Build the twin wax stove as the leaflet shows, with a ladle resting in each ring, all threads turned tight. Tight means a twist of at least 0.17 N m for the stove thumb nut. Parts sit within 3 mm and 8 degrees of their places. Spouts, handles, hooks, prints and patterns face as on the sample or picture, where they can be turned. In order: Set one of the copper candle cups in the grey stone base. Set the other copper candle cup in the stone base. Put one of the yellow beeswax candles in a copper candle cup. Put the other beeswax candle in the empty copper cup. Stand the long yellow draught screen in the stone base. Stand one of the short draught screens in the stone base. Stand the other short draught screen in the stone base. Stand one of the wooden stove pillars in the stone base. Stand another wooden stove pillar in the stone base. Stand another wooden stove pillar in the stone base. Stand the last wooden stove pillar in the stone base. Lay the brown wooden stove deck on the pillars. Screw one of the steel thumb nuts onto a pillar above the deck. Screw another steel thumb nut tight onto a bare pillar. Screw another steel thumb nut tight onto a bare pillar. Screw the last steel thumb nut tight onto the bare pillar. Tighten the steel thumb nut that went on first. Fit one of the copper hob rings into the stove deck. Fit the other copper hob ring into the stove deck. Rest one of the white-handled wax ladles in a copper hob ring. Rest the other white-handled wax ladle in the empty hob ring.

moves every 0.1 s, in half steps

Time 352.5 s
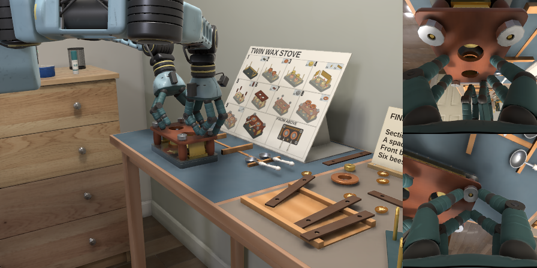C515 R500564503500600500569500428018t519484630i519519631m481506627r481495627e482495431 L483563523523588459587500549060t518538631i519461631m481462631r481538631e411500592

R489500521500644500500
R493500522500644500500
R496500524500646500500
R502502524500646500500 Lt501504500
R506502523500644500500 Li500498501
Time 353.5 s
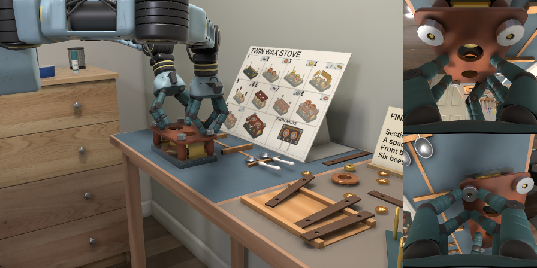C515 R503564510499600499403499475018t519484630i519518631m481506627r481495627e484496438 L483563523523588459587500549060t519538631i519461631m481462631r481538631e411500592

R521502503499646498500 Lt501504501i500499502
R520502499499646498500
R521502494499646498500
R518500489500644500500e498500492
R515500486500640500500e497496490
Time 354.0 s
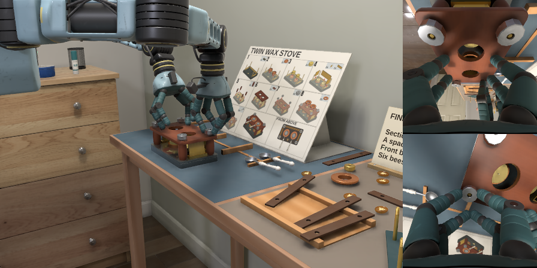C515 R507565509500600499429500571018t519483630i519517631m481506627r481495627e484497438 L482563523523588459587500549060t519538631i519462631m481462631r481538631e411500592

R511502487500620500500e496496486
R507502488500594500500e497498490
R504502493500558500500
Rt499516494m500488494
hold
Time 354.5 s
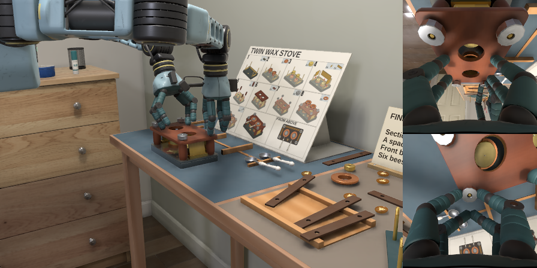C515 R508565507499600500483500599018t519483630i519517631m481506627r481495627e484496436 L483563523523588459587500549060t519538631i519462631m481462631r481538631e411499592

Li500498501
hold
Lt500504501
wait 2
Lt500503500
Rt501515495i500476489m500489495r500511495
R500500500t500508498i500488496m500495498r500505498
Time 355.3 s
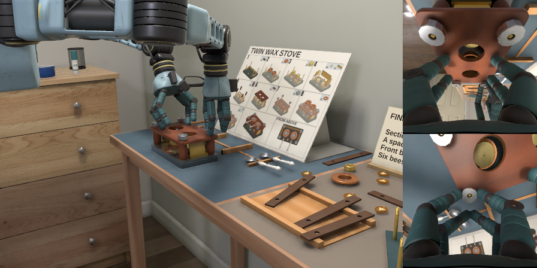C515 R508565507499600500485500599018t518483631i519517631m481506627r481495627e484496436 L483563523524588459587500550060t518539631i519462631m481462631r481538631e411499592

Rt500499500i500501500m500501500r500499500 Li500498501
R500498500t500498500i500503500m500502500r500498500
Rt500496500i500504500m500504500r500496500
R501498504500486500500t500494500i500505500m500509502r500490502
R500498506500464500500t500494500m500512503r500487503 Li500497501
R497500511500428500500t500498500m500511503r500488503
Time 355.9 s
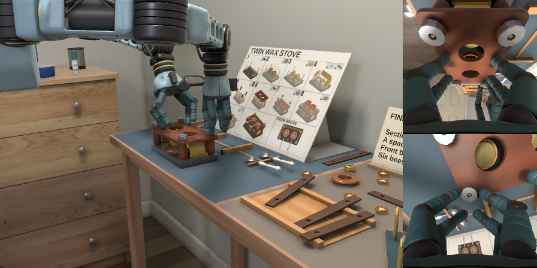C515 R508564507500600500478500598030t518476631i519522631m481514629r481487629e484496436 L483563523523588459587500550060t518539631i519462631m481462631r481538631e411499592

R494500516500394500500m500508502r500491502
R488502518500368500500m500505501r500494501 Lt501502501
R484500519500356500500
R481502513500352500500
R480500509500350500500m500502500e501496502 Lt501502500
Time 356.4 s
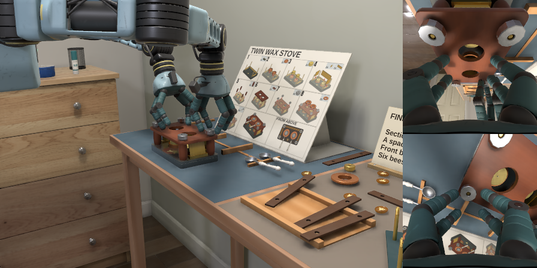C515 R506564510500600500410500545031t518476631i519524631m481522631r481477630e484497439 L483563523524588459587500550060t518538631i519462631m481462631r481538631e411499592

R478502504500350500500e501490498
R477500500501350502500
R478500493501352502500
R480500489501352502500
R483502484500350500500
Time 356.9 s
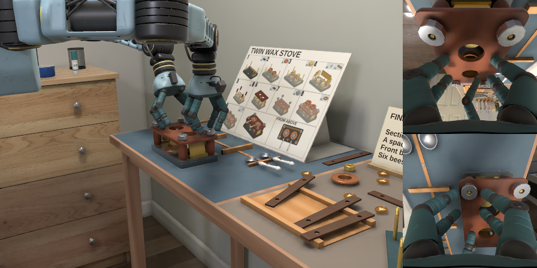C515 R501564510500600500418500442031t518476631i519524631m481524631r481477631e484496437 L483563523523588458587500549060t518538631i519462631m481462631r481538631e411500592

R487502481500350500500
R491500480500350500500e495494481
R494500479501350502500 Lt501501501
R500500477501350502500
R505502478501350502500
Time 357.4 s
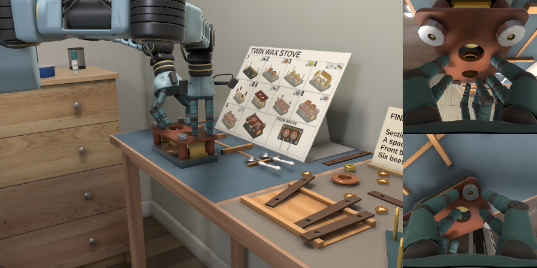C515 R499564506500600500502500400031t518476631i519524631m481524631r481477631e483495433 L483563523523588458587500549060t518538631i519462631m481462631r481538631e411500592

R511502479500352500500
R516502481500352500500
R517502485500366500500e498496492
R514502492500390500500t500501500i500498499e499494496
R511502495500426500500t500510500i500494499m500490500r500509500
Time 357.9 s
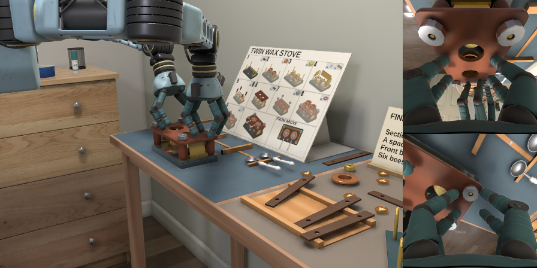C515 R502564502500600500590500457031t518476631i519524631m481524631r481477631e482495430 L483563523524588459587500549060t518538631i519462631m481462631r481538631e411500592

Ri500495500
Rt500505500i500496500m500496500r500504500
Rt500499500i500501500m500496500r500504500
Rt500505498i500493498m500495498r500504498
Rt500512496i500484495m500486495r500514495
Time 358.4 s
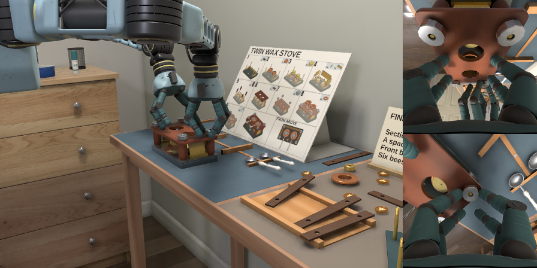C515 R502564502500600500596500472021t518483631i519520631m481514630r481486630e482495430 L483563523524588459587500549060t518538631i519462631m481462631r481538631e411500592

Rt500517493i500476490m500479490r500521490 Li500498502
Ri500476490m500482491
R499500502500512500500t500517493i500475489m500487493
R495500503500534500500r500512494
R491500506500566500500
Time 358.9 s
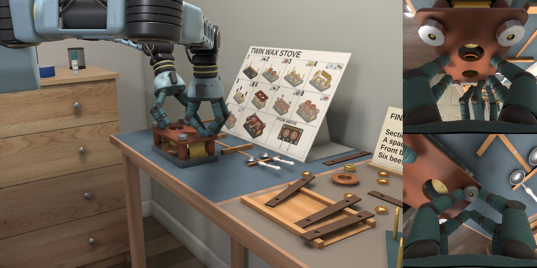C515 R502565502500600500593500462018t518485630i519519631m481506627r481494627e482495430 L483563523523588458587500549060t518538631i519462631m481462631r481538631e411500592

R486500510500600500500
R485500514500624500500
R486500518500636500500
R489500521500640500500e506496517
R493500522500640500500
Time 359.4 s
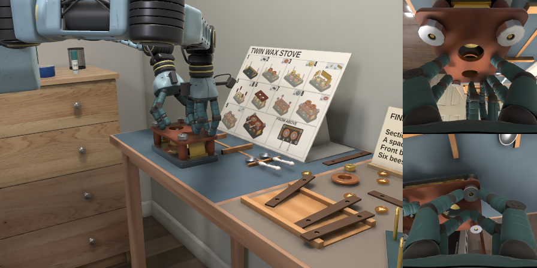C515 R499565505500600500529500404018t518485630i519519631m481506627r481495627e483496432 L483563523523588458587500549060t518538631i519462631m481462631r481538631e411500592

R498500523500640500500
R502500522500640500500
R506502521500640500500 Li500498501
R509502520500642500500 Lt502501500
R511500518500642500500
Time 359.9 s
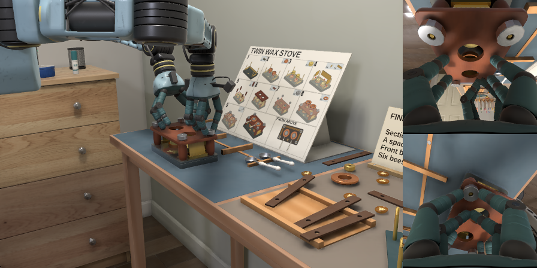C515 R500565509500600500442500418018t518485630i519519631m481506627r481495627e484496436 L483563523523588458587500549060t518538631i519462631m481462631r481538631e411500592

R514500515500642500500e505496519
R518500512500640500500e504498515 Le499512498
R519500508498640501500e504496514 Lt501502500
R518502504500626500500 Li500499501
R513502503500602500500
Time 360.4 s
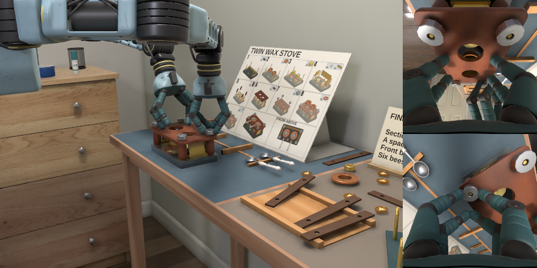C515 R505565511500600500401500512018t518484631i519518631m481506627r481495627e484496439 L483563523523588458587500549060t519538631i519461631m481462631r481538631e411500592

R509500502500568500500 Li500499501
R503500503500538500500
Lt501502501
hold
Li500500501
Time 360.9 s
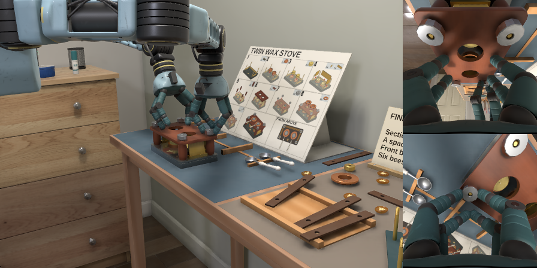C515 R506565511500600500406500535018t518484631i519518631m481506627r481495627e484496439 L483563523523588459587500549060t519538631i519461631m481462631r481538631e411500592

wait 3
Lt500503501
hold
R499500502500502500500t500522490i500470484m500481489r500519489 Li500501502
R501502502500510500500t500531482i500458471m500470477r500530477
R502502501500520500500i500458470m500469476
R504500499500532500500t500532481i500458470r500530476
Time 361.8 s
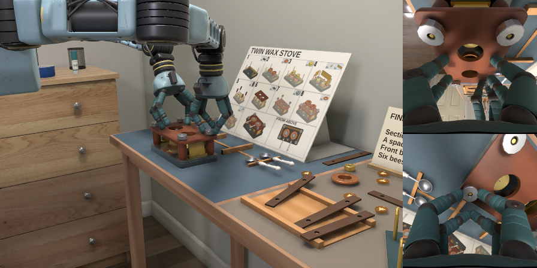C515 R506565511500600500409500541017t518484630i519517630m481505627r481495627e484496439 L482563523523588459587500550060t519538631i519461631m481462631r481538631e411500592

R504500499500540500500t500531482 Li500501501
R506500498500544500500
R506500498500546500500
R505500497500546500500
R503500497500546500500 Lt500503501i500502501
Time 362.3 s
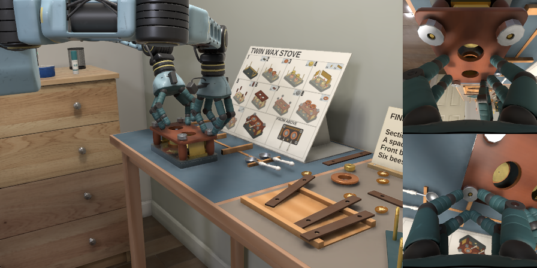C515 R507565510500600500426500567017t518484630i519517630m481505627r481495627e484497438 L482563523523588459587500550060t519538631i519462631m481462631r481538631e411500592

R503500497500546500500
R503500497500544500500
R503500497500540500500
R501500498501532502500
R502500499501520502500
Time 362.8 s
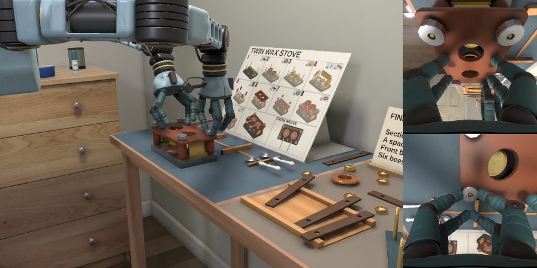C515 R508565509500600500446500584017t518484631i519517630m481505627r481495627e484497438 L482563523524588459587500550060t518538631i519462631m481462631r481538631e411500592

hold
R501500502500504500500 Lt501503500
hold
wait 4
Lt500502500
R499500502500502500500
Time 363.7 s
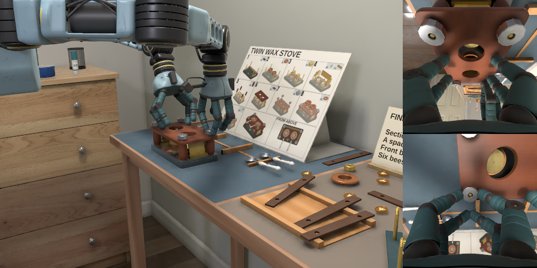C515 R508565509500600500450500587017t518484630i519517630m481505627r481495627e484497437 L483563523523588459587500549060t519539631i519462631m481462631r481538631e411500592

R498500501500506500500
R500500500500512500500 Lt500501501
R500500500500516500500
R500500500500516500500
R500500500
